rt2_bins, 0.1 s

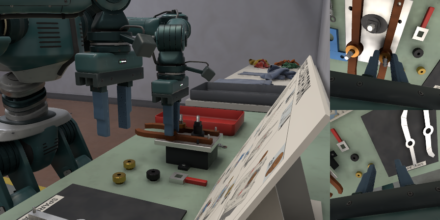R 453 -267 152, -1 0 -100, -16 -99 0, 41. L 465 -45 82, 0 0 -100, 0 -100 0, 24. Base. Camera 727 -672 294, -40 89 -24, 91 40 -2

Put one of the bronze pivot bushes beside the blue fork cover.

0 128 128 128 128 128 128 160 128 128 129 128 128 128 217 128 128 128
